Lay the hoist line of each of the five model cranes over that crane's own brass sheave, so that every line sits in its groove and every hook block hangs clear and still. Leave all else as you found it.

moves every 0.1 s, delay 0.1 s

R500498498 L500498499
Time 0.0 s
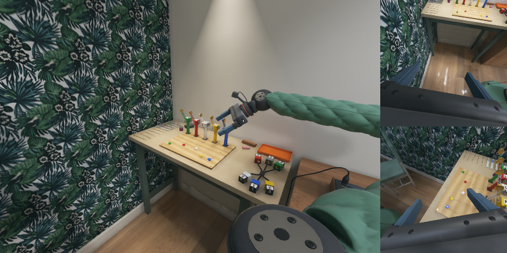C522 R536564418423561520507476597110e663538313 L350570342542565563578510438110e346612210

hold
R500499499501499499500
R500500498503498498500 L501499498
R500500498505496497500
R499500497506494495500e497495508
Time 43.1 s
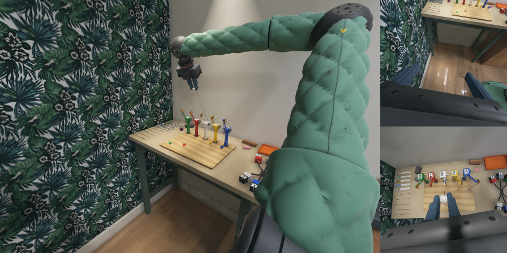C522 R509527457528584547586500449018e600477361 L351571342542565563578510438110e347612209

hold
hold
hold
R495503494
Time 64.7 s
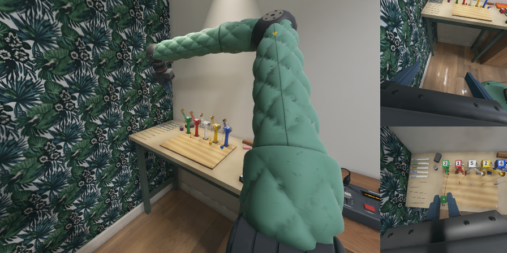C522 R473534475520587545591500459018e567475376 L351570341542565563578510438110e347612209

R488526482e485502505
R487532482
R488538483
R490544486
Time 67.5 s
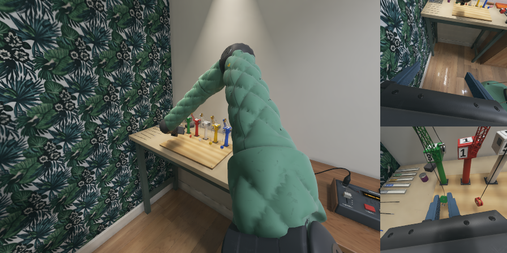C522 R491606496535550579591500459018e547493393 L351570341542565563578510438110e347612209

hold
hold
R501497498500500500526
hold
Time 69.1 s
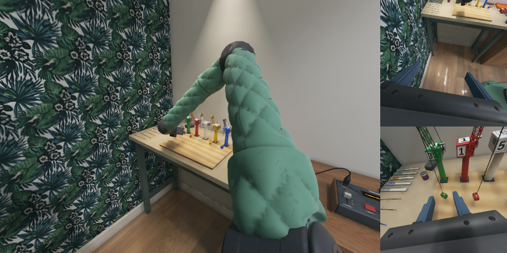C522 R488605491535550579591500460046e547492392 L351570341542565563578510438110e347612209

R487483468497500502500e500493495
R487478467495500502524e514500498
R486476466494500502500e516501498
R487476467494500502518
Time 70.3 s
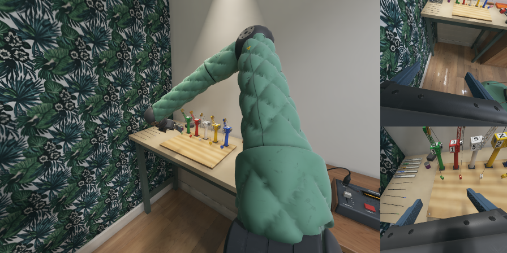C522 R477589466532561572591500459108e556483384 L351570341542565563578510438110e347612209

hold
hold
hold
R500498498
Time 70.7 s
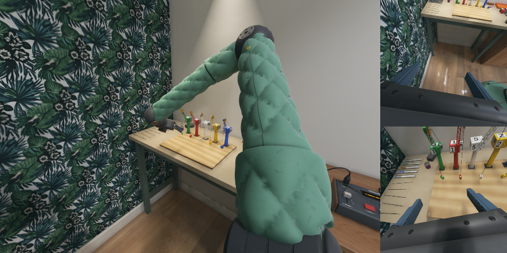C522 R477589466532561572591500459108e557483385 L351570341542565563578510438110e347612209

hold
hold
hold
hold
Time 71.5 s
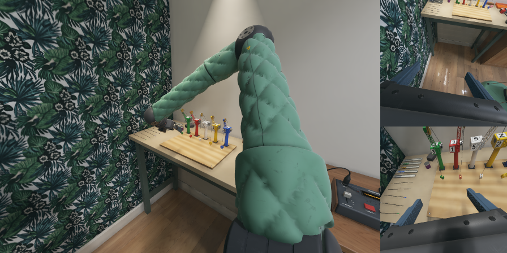C522 R477589466532561572591500459108e556482385 L351570341542565563578510438110e347612209

hold
hold
hold
hold
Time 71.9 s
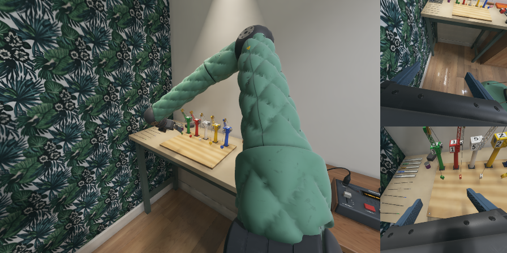C522 R477589466532561572591500459108e556482385 L351570341542565563578510438110e347612209

hold
hold
hold
hold
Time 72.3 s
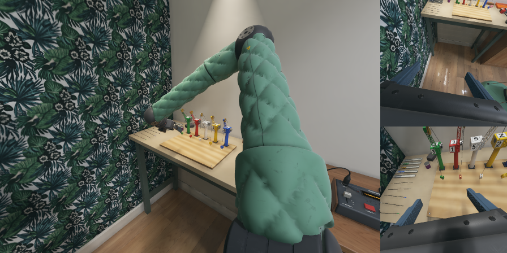C522 R477589466532561572591500459108e556482385 L351570341542565563578510438110e347612209

hold
hold
hold
hold
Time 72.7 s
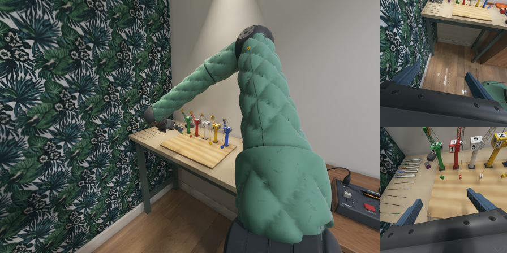C522 R477589466532561572591500459108e556482385 L351570341542565563578510438110e347612209

hold
hold
hold
hold
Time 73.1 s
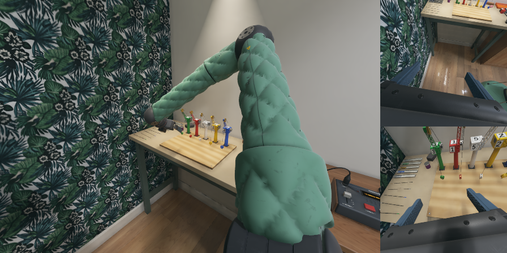C522 R477589466532561572591500459108e556482385 L351570341542565563578510438110e347612209

hold
hold
hold
hold
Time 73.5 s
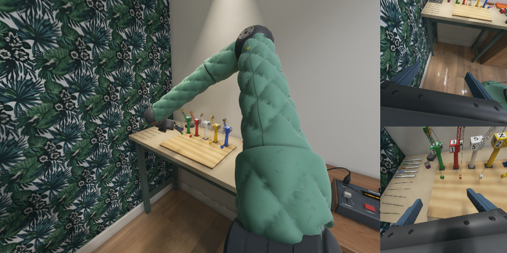C522 R477589466532561572591500459108e556482385 L351570341542565563578510438110e347612209

hold
hold
hold
hold
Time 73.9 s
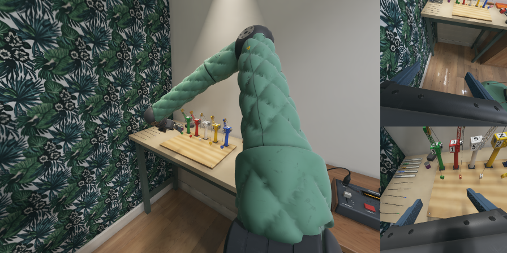C522 R477589466532561572591500459108e556482385 L351570341542565563578510438110e347612209

hold
hold
hold
hold
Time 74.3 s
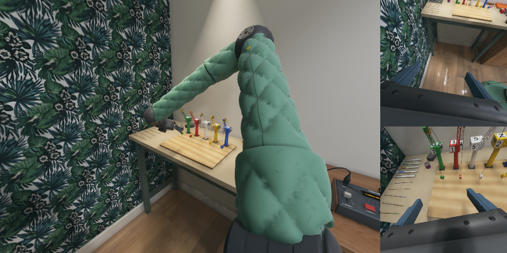C522 R477589466532561572591500459108e556482385 L351570341542565563578510438110e347612209

hold
hold
hold
hold
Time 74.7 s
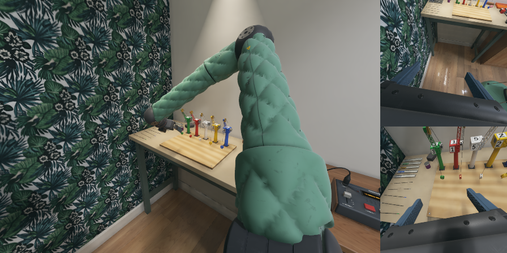C522 R477589466532561572591500459108e556482385 L351570341542565563578510438110e347612209

hold
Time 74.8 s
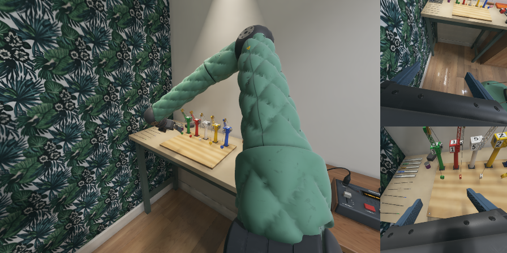C522 R477589466532561572591500459108e556482385 L351570341542565563578510438110e347612209

hold
hold
hold
hold
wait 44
done
